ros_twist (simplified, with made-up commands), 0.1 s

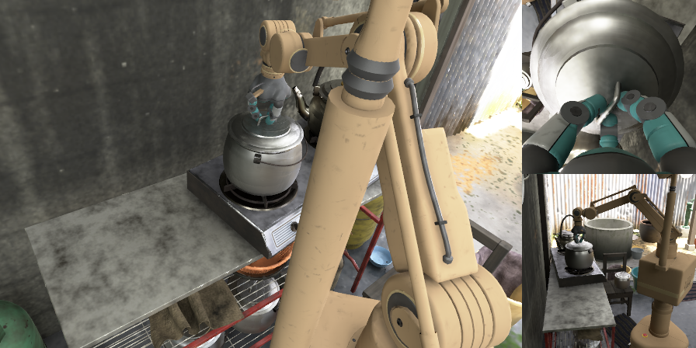R 629 311 329, 0 0 -100, 79 61 0, 18, tips 0 -15 120, 19 11 121, -19 11 122. Camera -303 240 875, 78 5 -63, 15 -98 10

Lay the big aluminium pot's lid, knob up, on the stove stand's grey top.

twist: {linear: {x: 0.000, y: 0.000, z: 0.000}, angular: {x: 0.00, y: 0.00, z: 0.00}}
gripper: {position: 0.006}
thumb: {thumb_x: 0.000, thumb_y: -0.014, thumb_z: 0.001}
index: {index_x: -0.020, index_y: -0.016, index_z: -0.007}
middle: {middle_x: 0.000, middle_y: 0.000, middle_z: 0.000}
